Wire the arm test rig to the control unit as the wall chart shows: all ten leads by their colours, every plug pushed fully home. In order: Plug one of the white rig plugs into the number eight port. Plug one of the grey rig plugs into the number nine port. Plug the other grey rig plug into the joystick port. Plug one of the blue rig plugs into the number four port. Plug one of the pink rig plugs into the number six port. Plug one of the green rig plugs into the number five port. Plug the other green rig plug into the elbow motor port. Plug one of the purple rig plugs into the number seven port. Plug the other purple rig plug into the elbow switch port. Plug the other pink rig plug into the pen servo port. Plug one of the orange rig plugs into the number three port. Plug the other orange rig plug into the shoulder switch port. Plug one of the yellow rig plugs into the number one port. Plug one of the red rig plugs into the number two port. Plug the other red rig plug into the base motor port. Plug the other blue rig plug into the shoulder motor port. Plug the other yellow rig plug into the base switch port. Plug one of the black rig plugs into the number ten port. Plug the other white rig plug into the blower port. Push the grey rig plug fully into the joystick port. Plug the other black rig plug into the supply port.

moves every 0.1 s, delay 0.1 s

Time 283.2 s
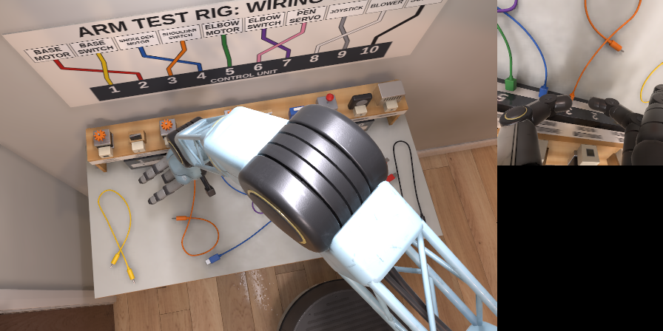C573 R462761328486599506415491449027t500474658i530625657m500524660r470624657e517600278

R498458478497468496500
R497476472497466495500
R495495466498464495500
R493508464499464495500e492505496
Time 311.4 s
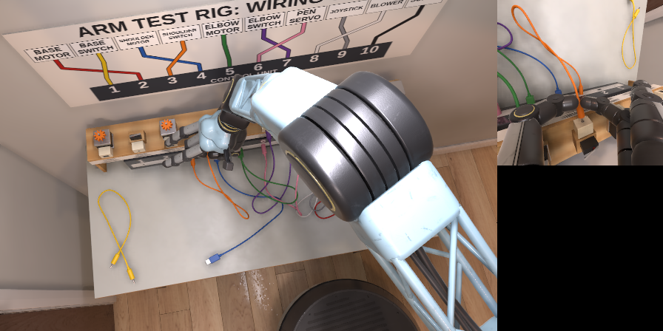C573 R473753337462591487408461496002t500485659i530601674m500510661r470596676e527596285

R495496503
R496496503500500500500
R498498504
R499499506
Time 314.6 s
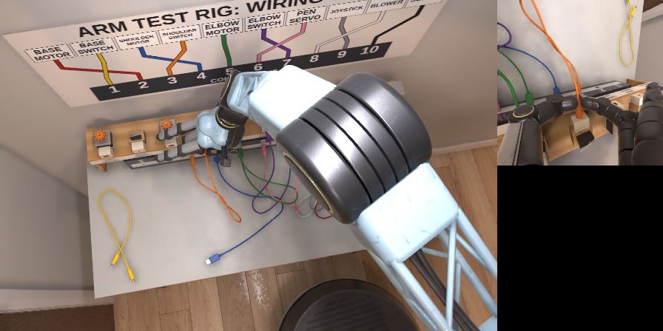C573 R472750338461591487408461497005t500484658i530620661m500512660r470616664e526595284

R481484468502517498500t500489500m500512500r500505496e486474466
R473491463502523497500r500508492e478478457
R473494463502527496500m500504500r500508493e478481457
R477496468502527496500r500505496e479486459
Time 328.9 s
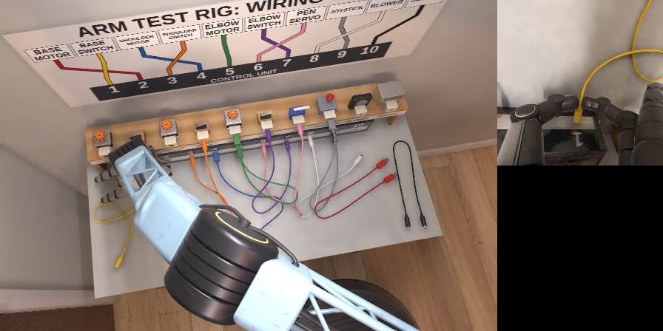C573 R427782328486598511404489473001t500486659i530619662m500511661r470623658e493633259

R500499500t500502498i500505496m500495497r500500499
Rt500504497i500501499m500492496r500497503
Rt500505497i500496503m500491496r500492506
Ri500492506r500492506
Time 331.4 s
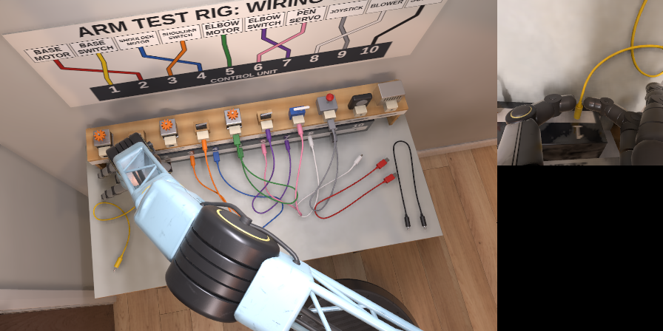C573 R426780329486598511404489473011t500481658i530619662m500516660r470617663e493633260

R511466480499494499500t500492500m500508500
R516459474498490499500t500490500m500509500
R521454472498488499500t500493500
R525454471498486499500
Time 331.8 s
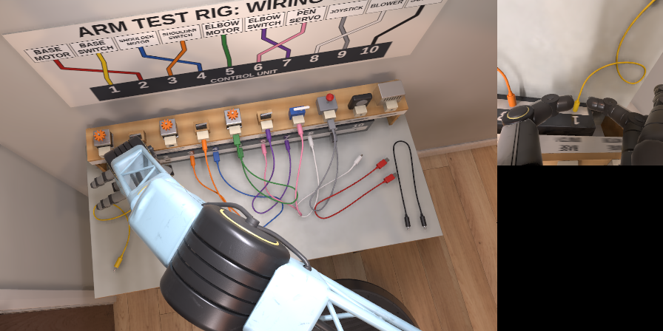C573 R430767321485598509407489465023t500476658i530625657m500522660r470624657e495615257

R536458475497484498500e526445501
R548464480497482498500e533448508
R558474488497480498500e540455519
R566482495497479498500e545463528
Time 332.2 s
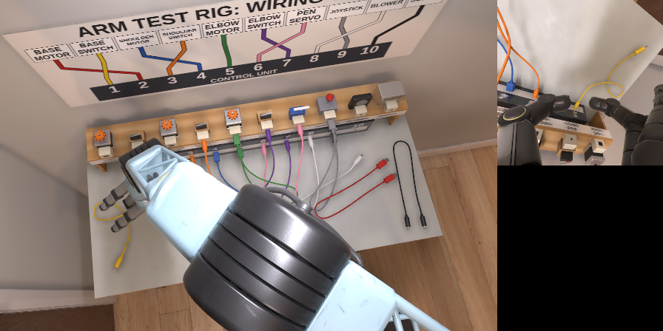C573 R445749310485599504418489444029t500473658i530625657m500525660r470624657e507590257

R569487498497479499500e547468530
R567487497497480499500e547472527
R567489498497480498500
R569491502498479498500
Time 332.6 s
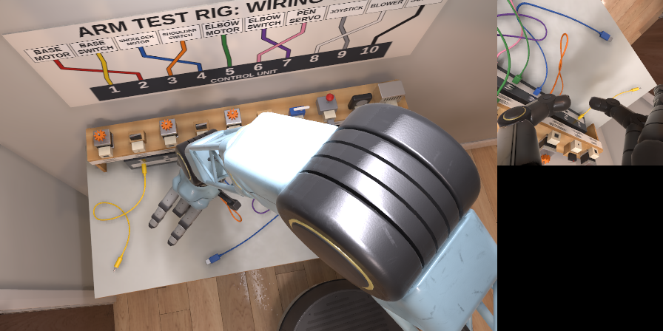C573 R474742307486599497439489421029t500473658i530625656m500525660r470624657e528575268

R569495507498479499500
R569498510498479499500e546490526
R568501512498479499500e543495524
R567502514498479498500
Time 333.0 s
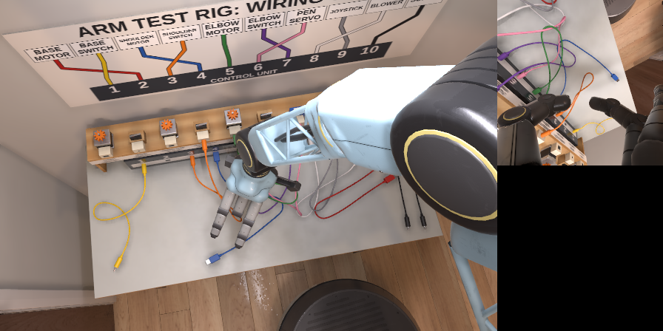C573 R504740309489599492467488406029t500473658i530625656m500525660r470624657e549568279

R567503515498480498500
R567503515498480499500
R567503515499479499500e541500516
R566503515499480499500e537500512
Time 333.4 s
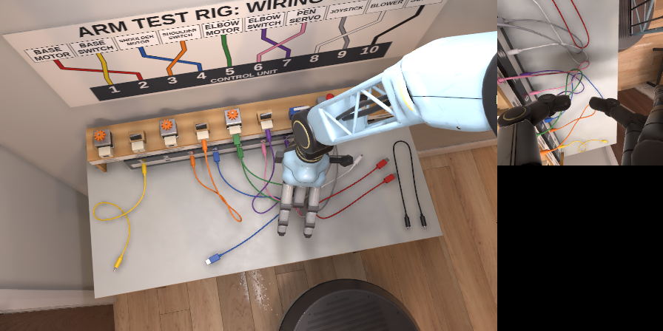C573 R533741315494599487498487401029t500473658i530625656m500525660r470624657e569567289

R560502513499482498500e534501510
R556502512499483498500e532501509
R551503511500484499500e535502509
R546504511500486499500e542505510
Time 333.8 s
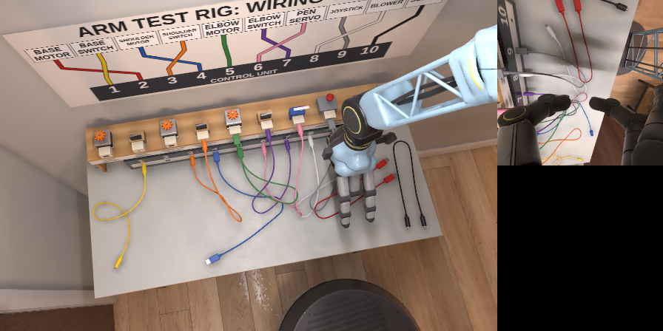C573 R560742321499599485527485405029t500473658i530625656m500525660r470624657e585567294

R543504512500487499500e546507510
R542506515500488499500e549511510
R540511519500489499500e551518513
R538516523500489499500e553525514
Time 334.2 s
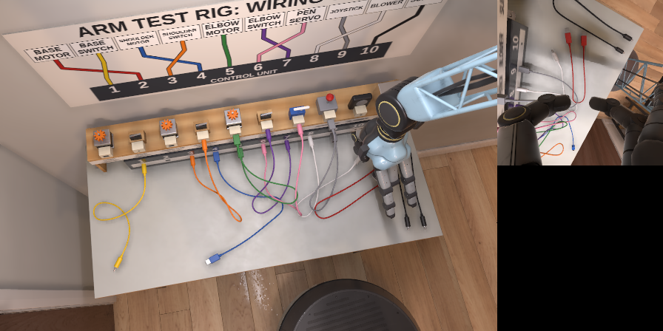C573 R580744326503599485546485413029t500473658i530625656m500525660r470624657e606570298

R536521528500490500500e555532515
R534525530501491500500e557540514
R528530527501493500500e549543514
R521535521501495500500e536544514
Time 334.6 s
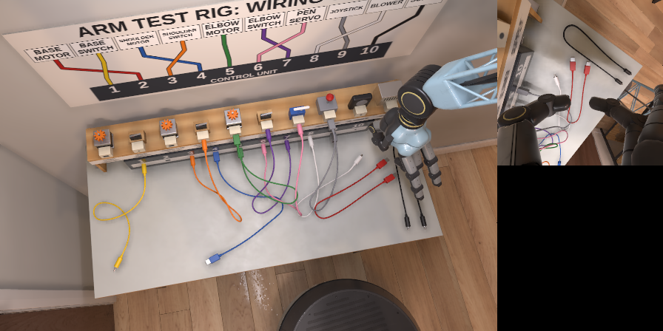C573 R596752338506599485560484421029t500473658i530625656m500525660r470624657e630585304

R512537513e527543513
R505536506501499500500e517538511
R501533501e503529511
R499529499e496522510
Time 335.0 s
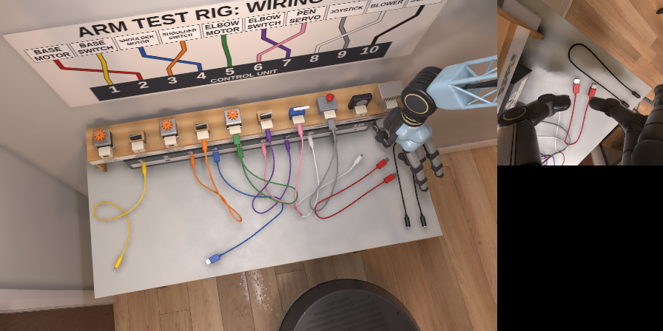C573 R603768345507599485564484424029t500473658i530625656m500525660r470624657e644604310

R498518500
R499507500
hold
hold
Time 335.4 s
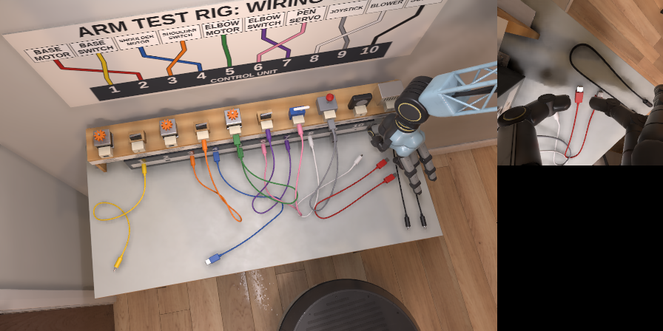C573 R603776345507599486564485424029t500473658i530625656m500525660r470624657e643610313

R500500499
R500500499
R499503498t500502500
R497510495499502499500t500504499i500498502m500496498r500499502
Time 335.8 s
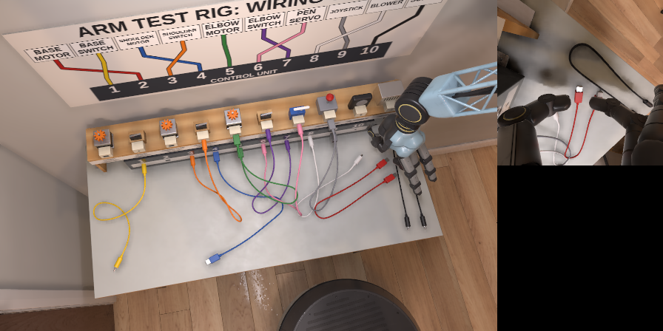C573 R603776344507599486564485424029t500473658i530625656m500525660r470624657e643610313

R496516493499503499500t500502500i500500501m500499500r500501500
R496518494499503499500t500503500m500497500
R497515495t500503499i500498502m500494498r500498502
R499513497t500508496i500494505m500486493r500495505
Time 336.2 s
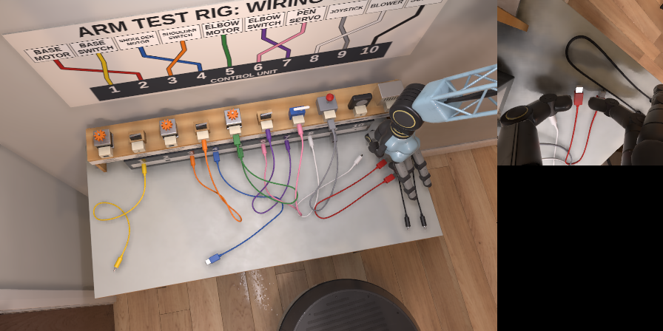C573 R601782342508598484561483422025t500475657i530625657m500523660r470625657e640614315

R500509500t500500501i500501499m500500501r500501499
Rr500502498
Rm500507505
Rt500499501i500501499m500501502
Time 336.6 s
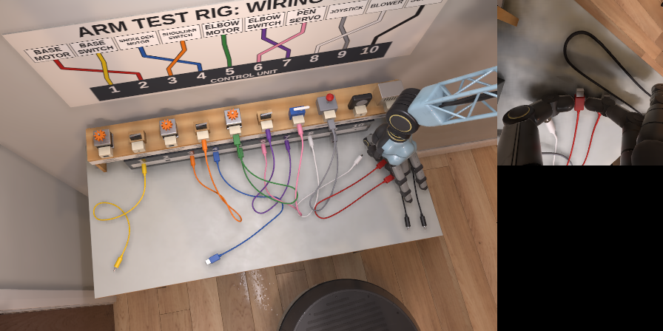C573 R601786341508598484560483422017t500478657i530623658m500519659r470624658e639617316

Rt500503501m500495500
Rt500505501
Rm500494500
R500501499t500500499m500497499
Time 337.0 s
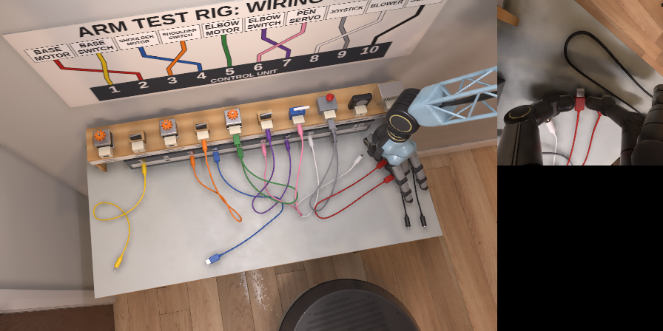C573 R601786342508598485560483422014t500480657i530624657m500518660r470625657e639617316

Rt500504497i500495504m500489494r500495504
Rt500509494i500493506m500481488r500493506
Rt500512493i500492506m500479487r500492506
Rt500513493i500492506m500479488r500492506
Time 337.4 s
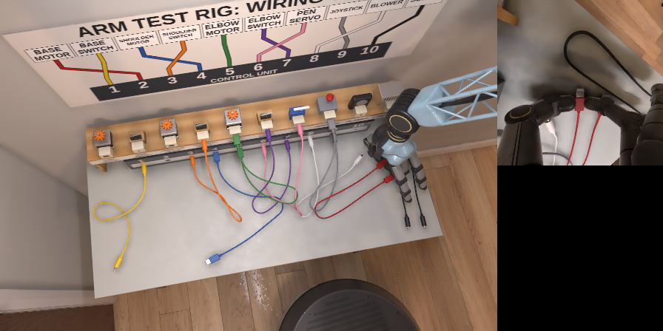C573 R601786342508598485560483422011t500481657i530620660m500516659r470621660e639617316

Ri500492506m500480489r500492506
Ri500492505r500492505
R500498500t500513493i500492505r500492505
R500494500i500492505r500492505
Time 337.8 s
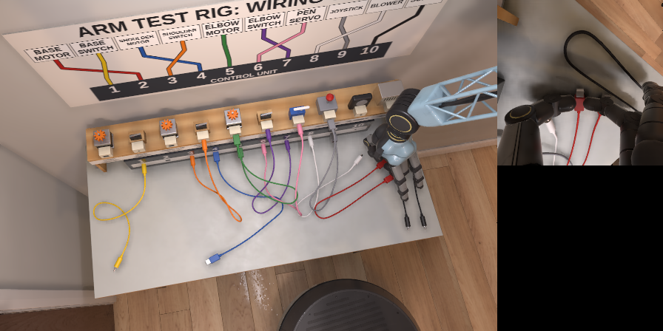C573 R601786341508598485560483422011t500481657i530611668m500515659r470611668e639617316

R500487500i500492505r500492505
R500482500500501500500i500492504r500492505
R500486500i500493504r500493503
Ri500494503
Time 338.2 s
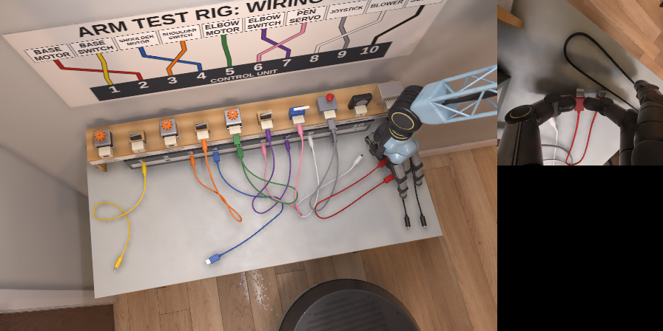C573 R601781341508599485560483422010t500481657i530601674m500515659r470601674e640613315

R500499500
Rr500498501
hold
hold
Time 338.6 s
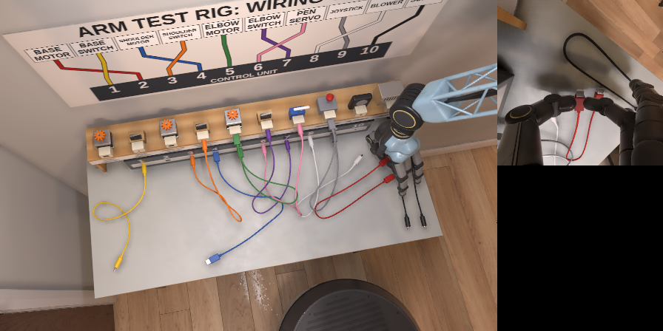C573 R601780341508598484560483422010t500481657i530595676m500515659r470596676e640612314

R500500501
hold
hold
R494488498501503500500
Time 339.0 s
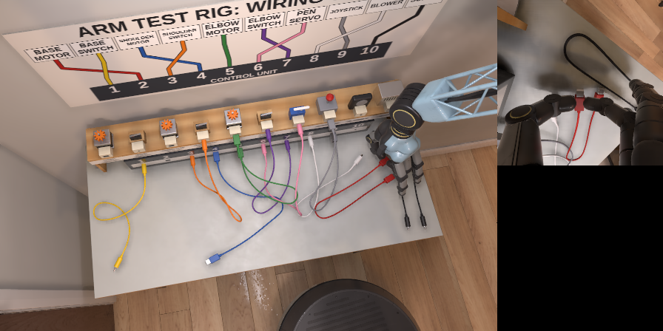C573 R601780342508598484560483422010t500481657i530595676m500515659r470595676e640612314

R489475495502506501500
R484462493502507502500
R482456491502508502500
R481451491502509501500t500514492m500481490
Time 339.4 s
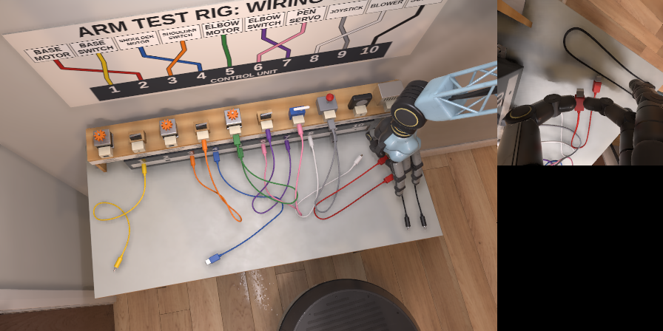C573 R597770340505599486554486417010t500481657i530595676m500515659r470595676e639603311

R480449489501508501500
R480447489500507501500e501460476
R481447490500507501500e501462475
R481447491500506501500e499463474
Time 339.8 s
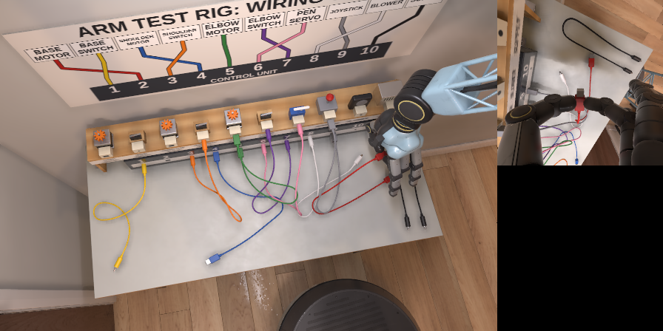C573 R588748335502599489544489411010t500482657i530595676m500515659r470595676e636584302

R480447491500505501500e498464472
R481447491500504500500e497466471
R481447491500504500500
R482447492500504501500
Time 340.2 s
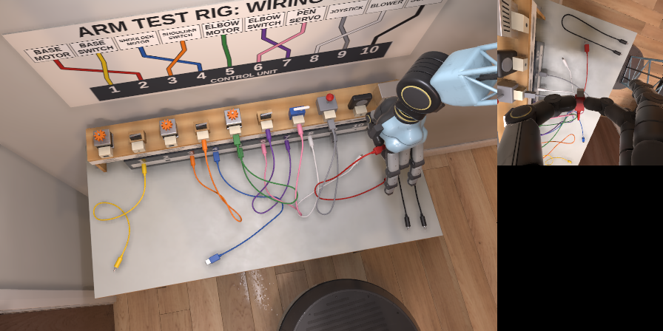C573 R579725331501600491536491407010t500482657i530595676m500515659r470595676e634567289

R484448493499504501500
R487451495499503501500
R489453497499502501500
R492455499499502500500
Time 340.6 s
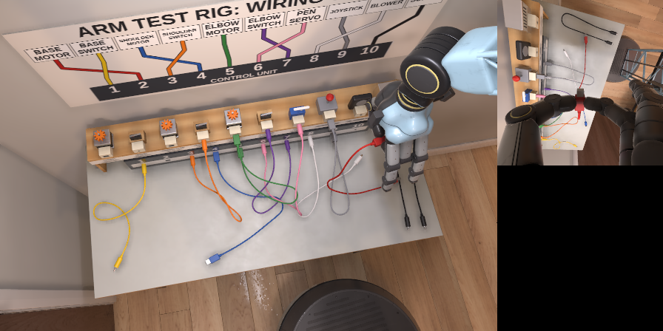C573 R572702328500600492531492405010t500482657i530595676m500516659r470595676e632553275

R494457499499502500500
R496461500
R499465501499501500500
R500469501
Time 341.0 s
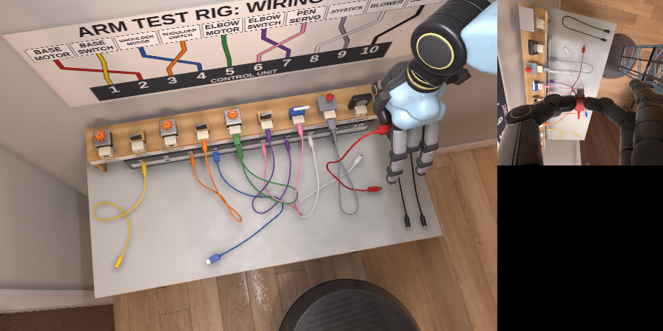C573 R570684327500600491528492404010t500482657i530595676m500516659r470595676e631545264

R500470501
R499471501
R500472500500501500500
R500471500
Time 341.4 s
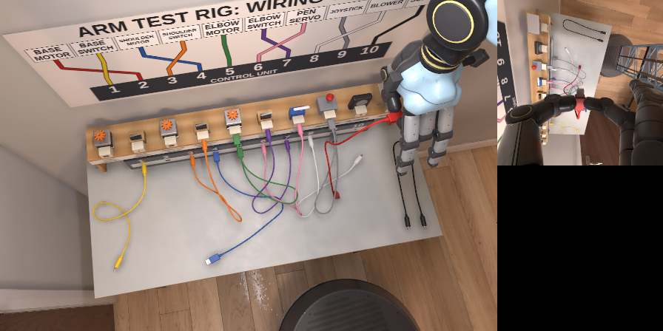C573 R569670328500600491528491404010t500482657i530595676m500515659r470595676e630541256

R500471500
R500472500
R501472501499501501500
R500473500
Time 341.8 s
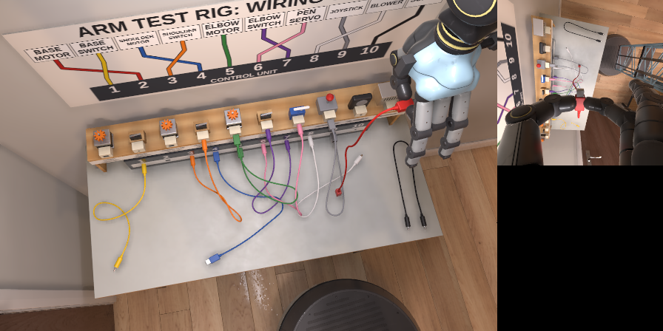C573 R569658327500600492527492404010t500482657i530595676m500515659r470595676e628536248

R500477500
R499486500
hold
hold
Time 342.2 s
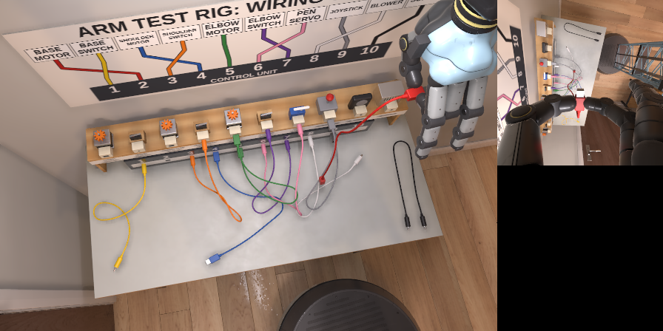C573 R569648327499600491526492404010t500482657i530595676m500515659r470595676e626534243

R501500500
hold
hold
hold
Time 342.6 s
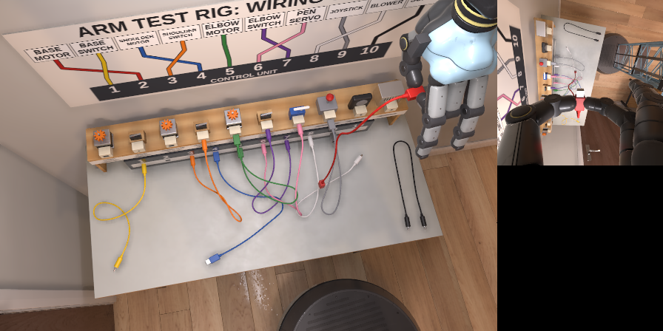C573 R569648327499600491526491404010t500482657i530595676m500515659r470595676e626534243

Rt500514491m500481491
hold
hold
hold
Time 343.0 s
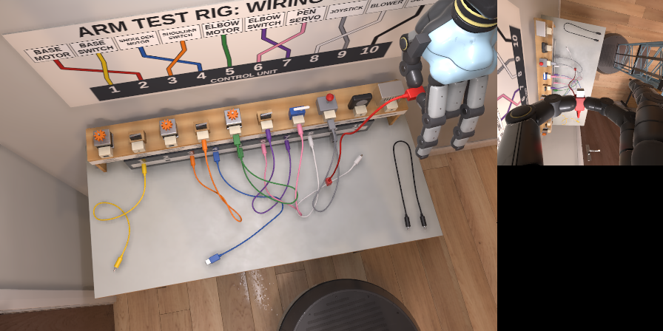C573 R569648327499600491526491404011t500482657i530595676m500516660r470595676e626534243

hold
hold
hold
hold
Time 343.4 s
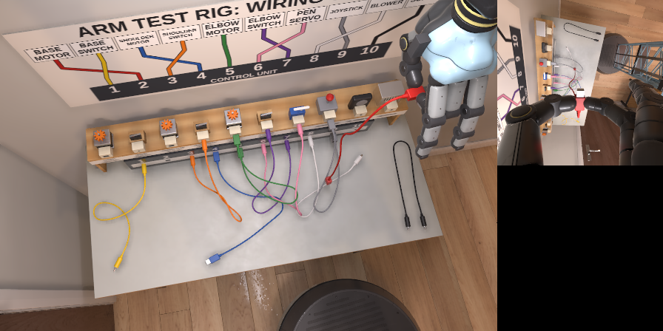C573 R569648327499600491526491404011t500482657i530595676m500516660r470595676e626534243

hold
hold
hold
R499499497
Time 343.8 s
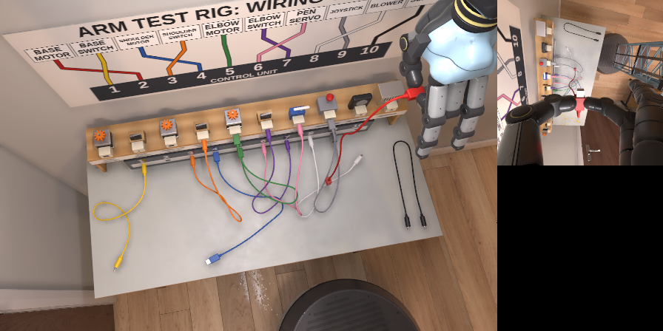C573 R569648327499600491526491404011t500482657i530595676m500516660r470595676e626534243

R496498493
R493496488500501500500
R489495484
R484495481500502500500
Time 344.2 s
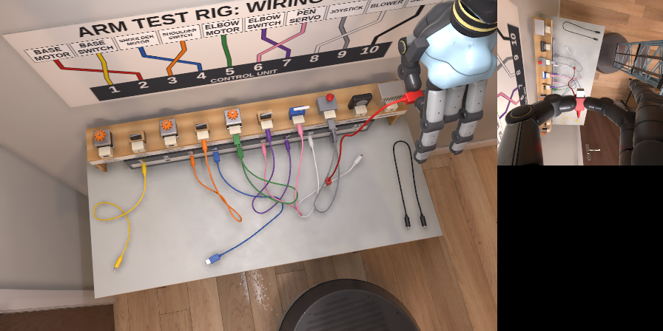C573 R568647325499600491526491404011t500482657i530595676m500516660r470595676e625533241

R479494479
R474494478500502500500
R469495477500503500500
R463495476500503500500
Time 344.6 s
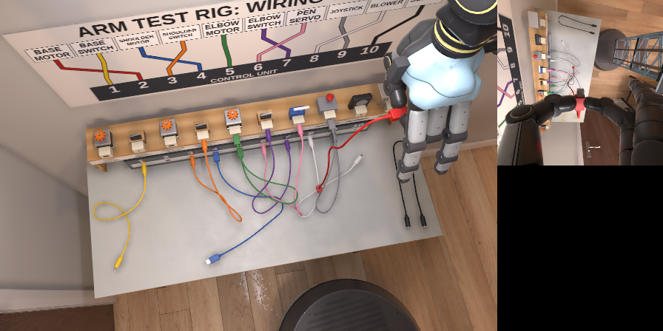C573 R559645316499600491523492403011t500482657i530595676m500516660r470595676e618530233

R457495475500503500500
R451495475500504500500
R448495475499504501500
R450497480499504501500e496504520
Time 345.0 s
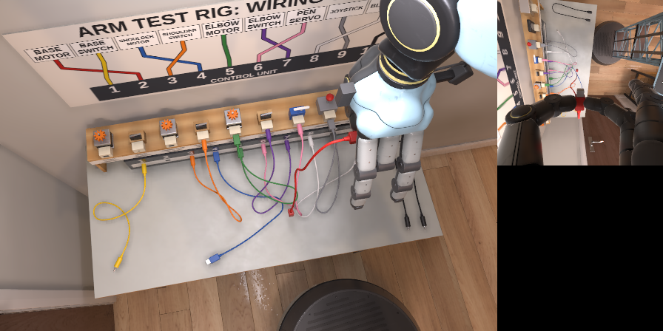C573 R540643305499600492517492402011t500482657i530595676m500516660r470595676e611528231

R454499485500503501500e497506526
R456501489500503501500
R458503491500503501500
R459503493500503501500
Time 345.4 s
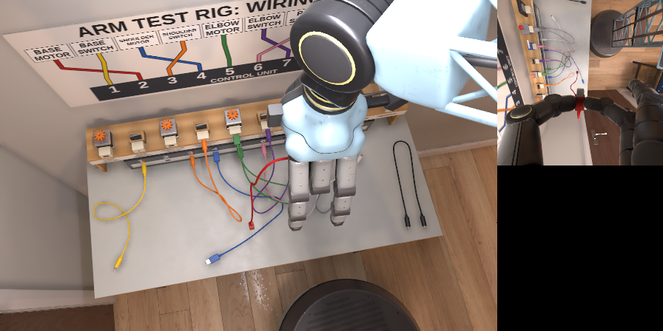C573 R519642298499600492512492401011t500482657i530595676m500516660r470595676e607531241

R460504495501503501500
R459505497501503501500
R458506498501503501500
R457508499501503501500
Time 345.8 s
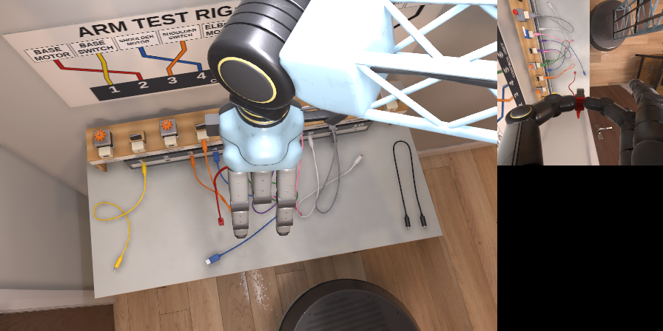C573 R501644295498600492507493401011t500482657i530595676m500516660r470595676e600535252

R455509500501503501500
R453511501501504501500
R452512502501504501500
R451513502501504501500
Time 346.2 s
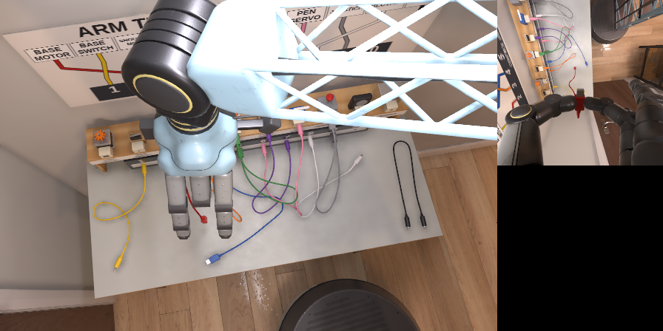C573 R481648295498600493502493400011t500482657i530595676m500516660r470595676e587542264

R452514503501503501500
R456515505501503501500
R461514506501503501500
R467512506501503501500
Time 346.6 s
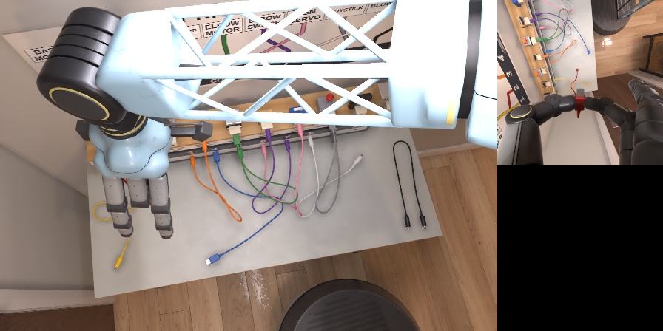C573 R460654297497600494497493400011t500482657i530595676m500516660r470595676e570553273

R474515506501502501500
R484524505501502501500
R494532503
R503535502501501501500
